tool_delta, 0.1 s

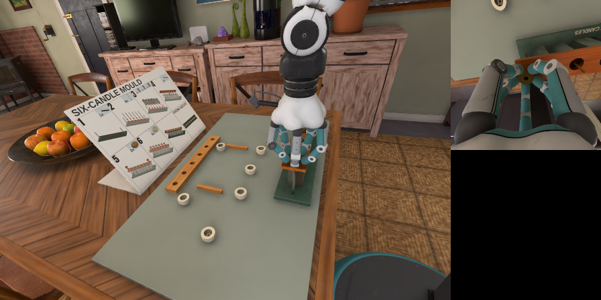R 121 310 405, 0 100 0, 100 0 4, 24, tips 0 -20 146, 19 -7 145, 12 16 145, -12 16 146, -18 -7 146. Base. Camera 455, -7 56 83, 99 12 0

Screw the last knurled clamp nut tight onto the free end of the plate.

R501499499500500509499t500499500i501499500m501500500r500501500l500500500 B500500500
